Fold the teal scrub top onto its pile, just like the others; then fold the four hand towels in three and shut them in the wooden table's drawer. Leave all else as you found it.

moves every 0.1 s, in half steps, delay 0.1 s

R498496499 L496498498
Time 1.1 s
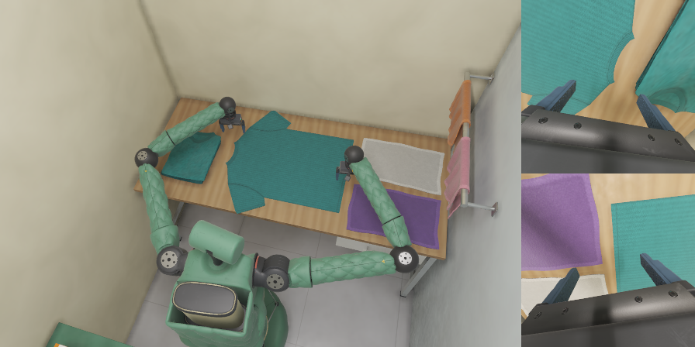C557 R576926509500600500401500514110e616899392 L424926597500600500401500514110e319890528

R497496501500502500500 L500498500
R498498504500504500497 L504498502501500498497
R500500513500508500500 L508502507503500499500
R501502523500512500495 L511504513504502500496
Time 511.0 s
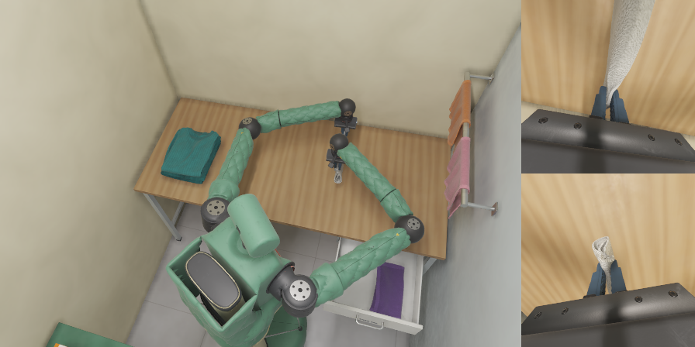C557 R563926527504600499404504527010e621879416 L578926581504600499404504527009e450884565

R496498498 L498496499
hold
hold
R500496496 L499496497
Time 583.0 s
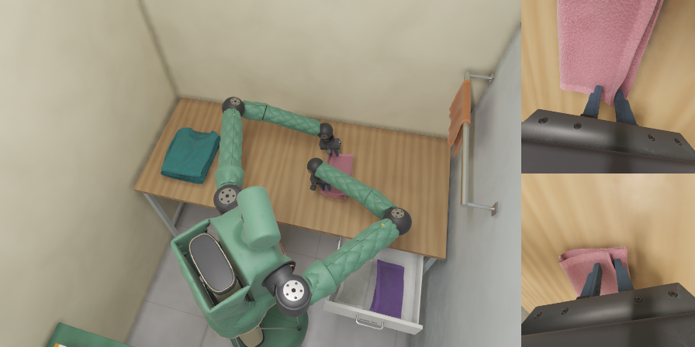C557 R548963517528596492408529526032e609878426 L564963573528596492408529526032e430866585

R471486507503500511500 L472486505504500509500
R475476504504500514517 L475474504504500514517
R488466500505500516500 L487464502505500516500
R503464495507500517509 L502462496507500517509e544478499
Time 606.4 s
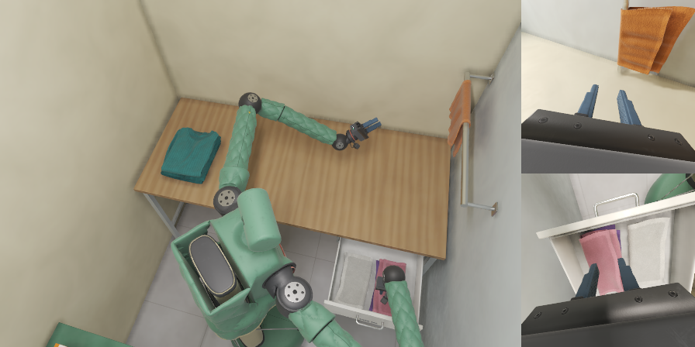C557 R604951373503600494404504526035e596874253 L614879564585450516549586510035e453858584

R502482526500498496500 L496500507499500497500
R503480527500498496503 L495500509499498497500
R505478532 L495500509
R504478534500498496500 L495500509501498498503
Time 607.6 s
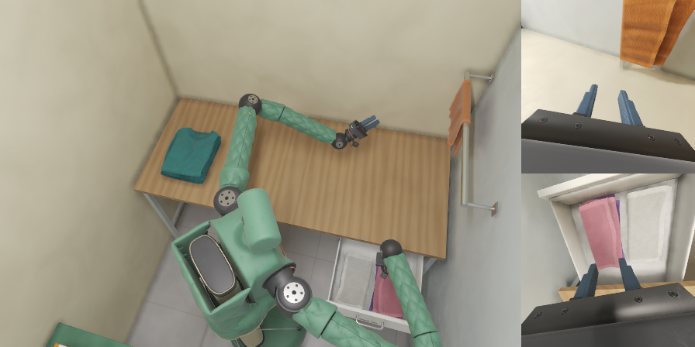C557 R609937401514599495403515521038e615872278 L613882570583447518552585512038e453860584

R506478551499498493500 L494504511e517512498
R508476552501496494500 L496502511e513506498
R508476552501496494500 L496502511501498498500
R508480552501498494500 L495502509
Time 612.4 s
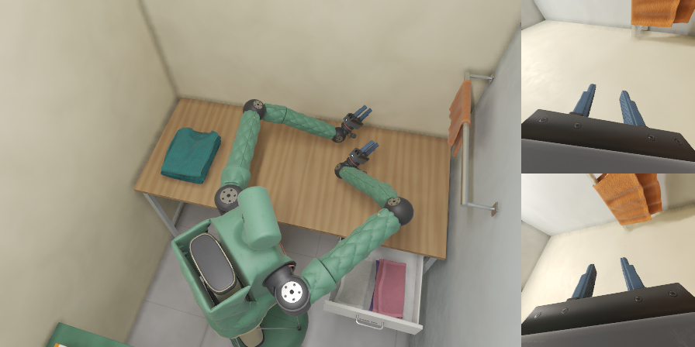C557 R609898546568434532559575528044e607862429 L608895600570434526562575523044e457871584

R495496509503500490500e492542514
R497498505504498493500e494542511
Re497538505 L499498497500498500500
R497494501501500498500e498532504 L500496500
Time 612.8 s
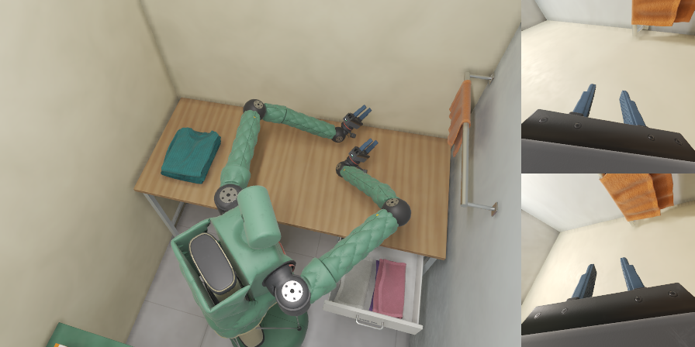C557 R608898548564430530563571530044e607868429 L608895600570433526563574523044e457871584

Re497528505 L498496499e518516496
R499494497501500498500 Le518504496
hold
hold
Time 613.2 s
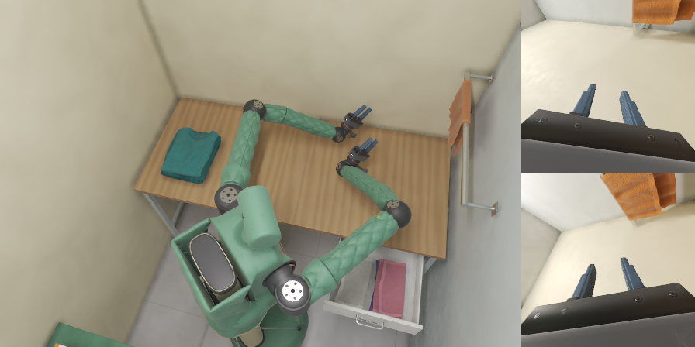C557 R608897548564429530564571531044e608869429 L608895601569433526563574523044e457871584

hold
hold
R500498496 L501496494
R499498493 L502496492
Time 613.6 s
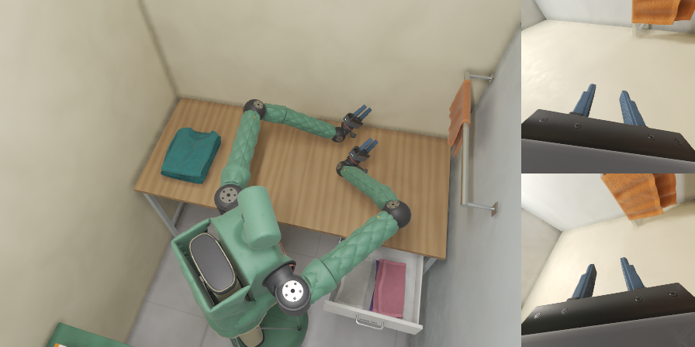C557 R608897548564429530564571530044e608869429 L608895600569433526563574523044e457871584

hold
R500496496
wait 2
B501500499
B504501493
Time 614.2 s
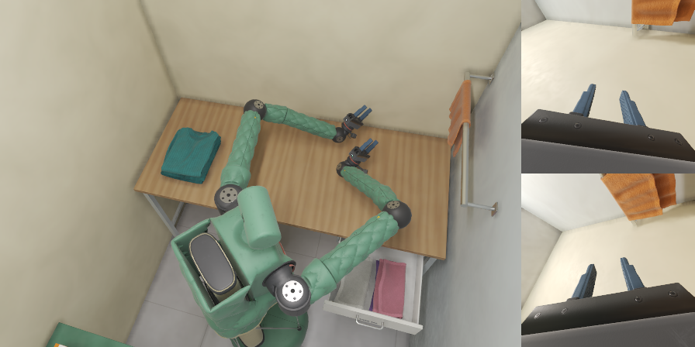C557 R609897548564429530564571530044e608869428 L608895600569433526563574523044e458871584

B509502484
B514503475
B518503469
B521504463
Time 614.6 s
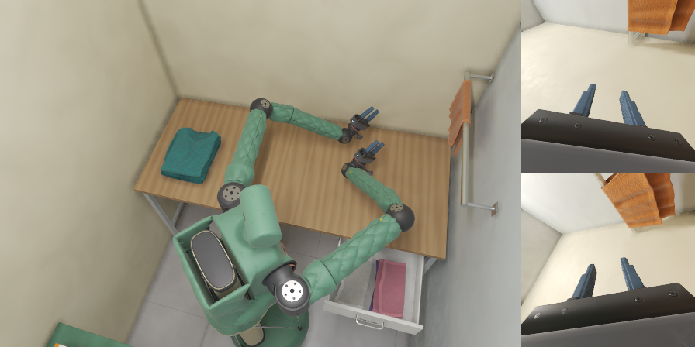C557 R621897542566429526566571527044e615869421 L624895594571433522564574520044e477871586

B523504460
B524504457
B524504458
L497494496 B521504462
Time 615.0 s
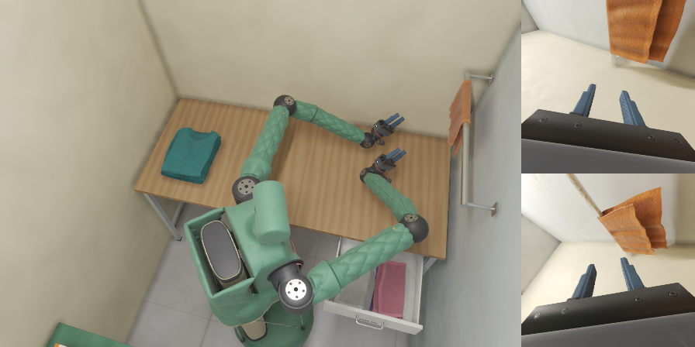C557 R646897527568429518568571518044e625869407 L655895578573433513566574512044e508871589

B519504467
B515503474
B510502483
B504500492
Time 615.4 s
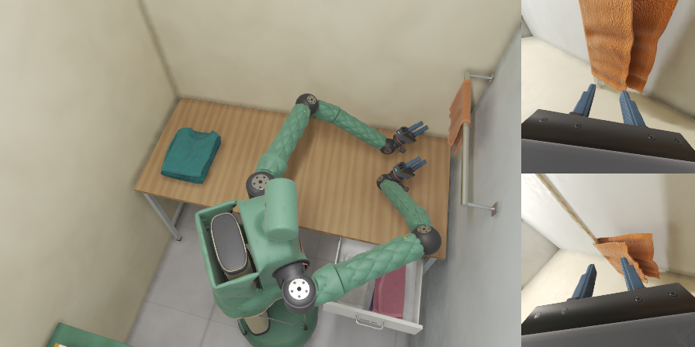C557 R663898514570429512570571512044e631869398 L677895564574433507567574506044e528871589

hold
hold
hold
hold
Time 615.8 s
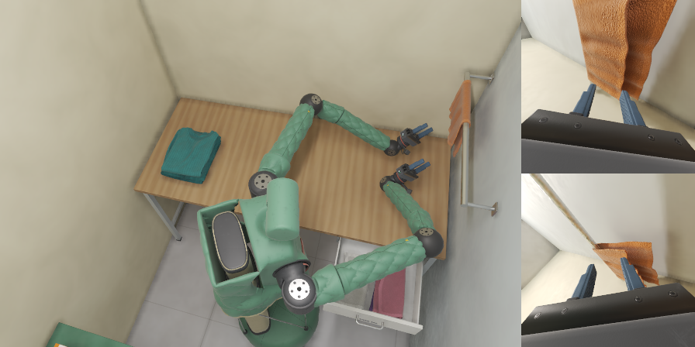C557 R664897512570429511570570512044e631869397 L678894563574433506567574505044e529871588

R509500500e497528505 L508500502e516508491
R514500503e498538504 L513498505
R525502509e497556505 L524498511501500498500
R537504516e494568506 L536502517e548516474
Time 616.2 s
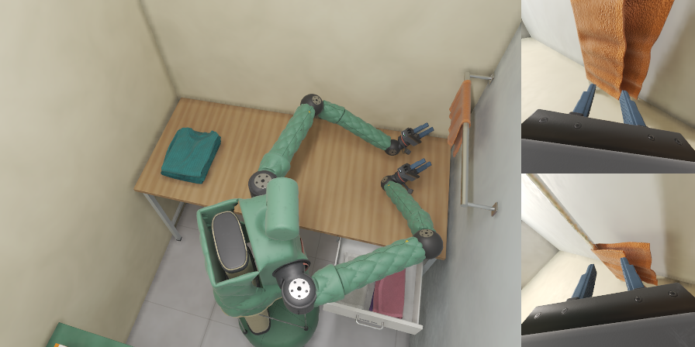C557 R668898514570429511570571512044e631874397 L682896565574433506567574505044e531872587

R550504521e492568511 L548500524499500497500e559514464
R554506523 L554504527499500497500
R554504523 L555504525501500498500
R552500522 L548500524501500498500
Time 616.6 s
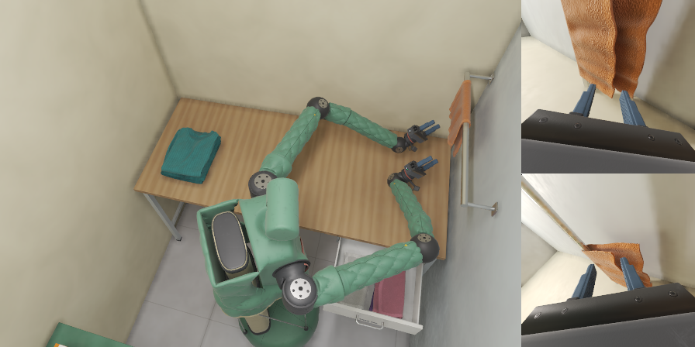C557 R680900520570429511570571512044e630883399 L693897571572431506569573505044e541874582

R549498518 L546496520e560522457
R544498515 L545494513499500497500e562526454
R543496510 L543494510e560528453
R541498509499500502500 L540498506501500498500e555530453
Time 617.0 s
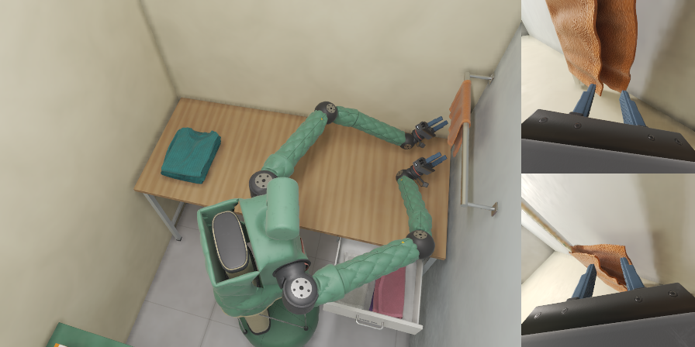C557 R689900523570429511570570512044e627886403 L702897575571430505570571505044e550877575

R541492509 L541492504e556530451
R537494507 L538492502e554530452
R531486501 L531486501
R521480500 L523480496
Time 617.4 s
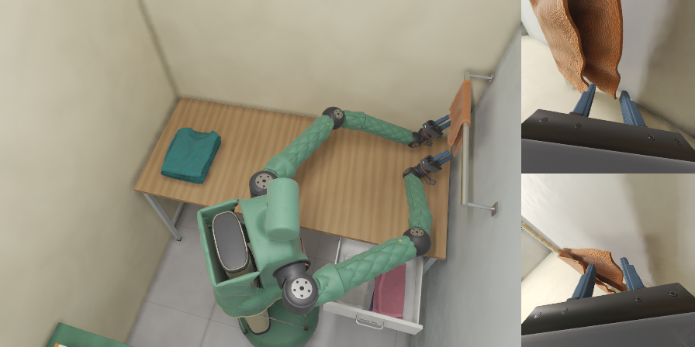C557 R699899526570429511570571512044e626886407 L712896577571429505570571505044e557879569

R510476499 L511476497
R501470498 L502470496
R499470497 L499470497
R499472497 L499470497
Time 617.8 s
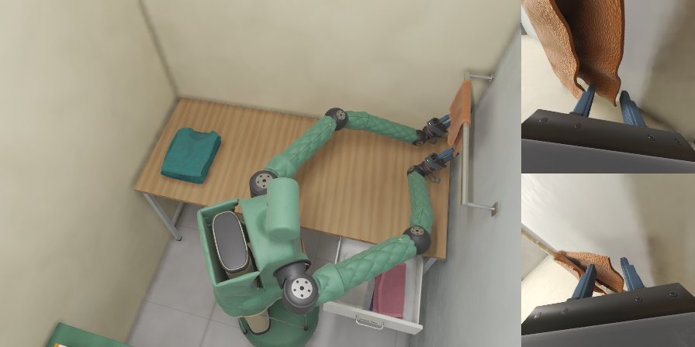C557 R701894526570429511570571512044e626884406 L714891577571429505570571505044e558877569

R499478497 L498476499e521508482
R497484496e490506522 L496484498e521508482
R497490496
hold
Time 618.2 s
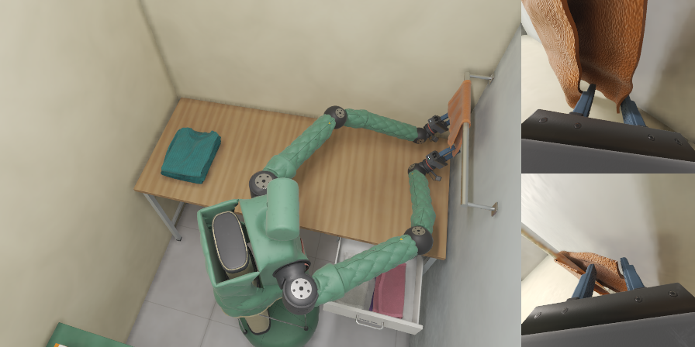C557 R701891526570429511570571512044e627881406 L714888577571429505570571505044e557875570

hold
hold
hold
hold
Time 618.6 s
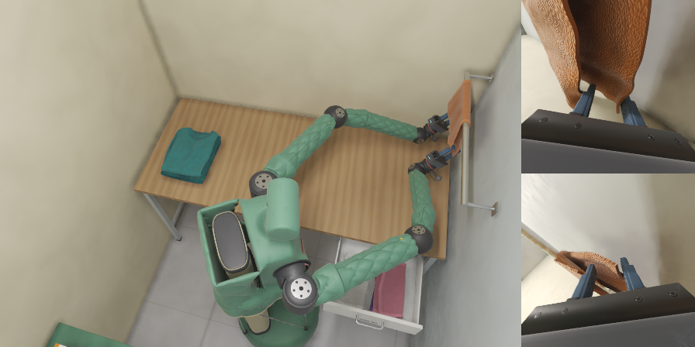C557 R701891526570430511570571512044e627881406 L714888577571429505570571505044e557875570

R498496495 L498494495
hold
hold
hold
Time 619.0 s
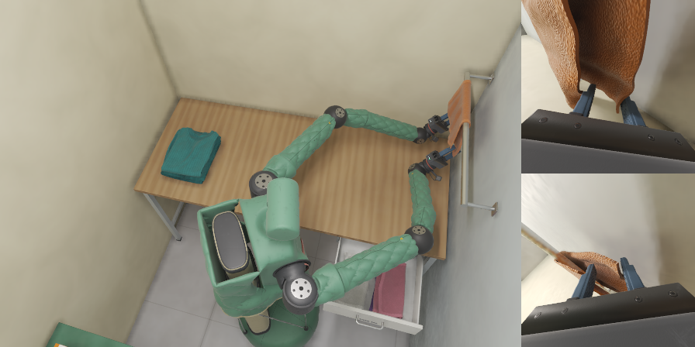C557 R701891526570430511570571512044e627881406 L714888577571429505570571505044e557875570

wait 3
R499498497500500500493 L499498497500500500492
R502498496500500500486 L502498496500500500490
R504498497 L504498497500500500490
R504498497500500500478 L504498497500500500490
R504500497 L504498497500500500490
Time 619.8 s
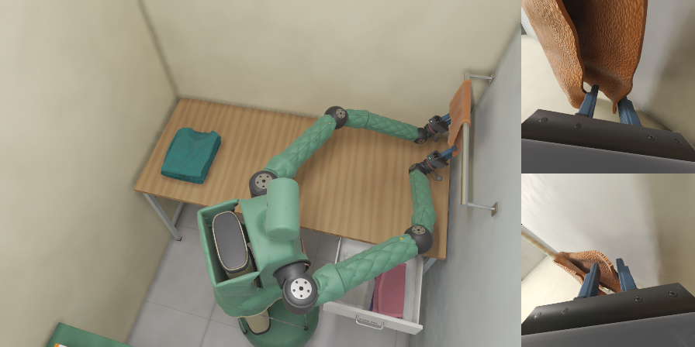C557 R702892526570430511569571511022e627882406 L715889577571429505570571505032e558875569

R504500497500500500490 L504498497500500500490
R503498499500500500490 L503500495500500500490
R501498498501500498496 L503500495500500500490
R502498496 L504498497500500500495
